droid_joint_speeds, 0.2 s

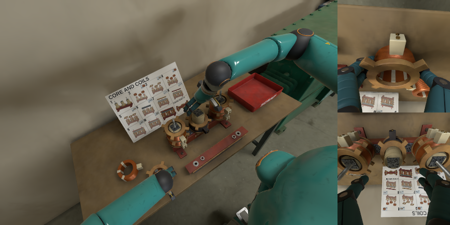R joints 106 40 -70 104 74 -92 -5, 504 -6 241, 38 -1 -92, -1 100 -1, 111, tips 0 -65 145, 12 63 147, -12 64 147. L joints 88 83 -106 131 40 -53 -1, 407 291 26, 37 1 -93, 0 100 1, 85, tips 0 53 145, 12 -47 146, -12 -50 146. Torso joints 451. Base. Camera 153 271 755, 60 -22 -77, -52 -84 -16

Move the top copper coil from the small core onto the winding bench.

[-0.15, -0.04, -0.10, 0.04, -0.18, 0.10, 0.06, 0.12, 0.000, 0.000, 0.000, 0.000, 0.000, 0.000, 0.000, 0.000, 0.000, -0.01, -0.01, 0.00, -0.02, -0.01, 0.01, 0.00, 0.45, 0.000, 0.099, 0.027, 0.000, -0.080, 0.017, 0.000, -0.080, 0.015, -0.001, 0.000, 0.000, 0.00]
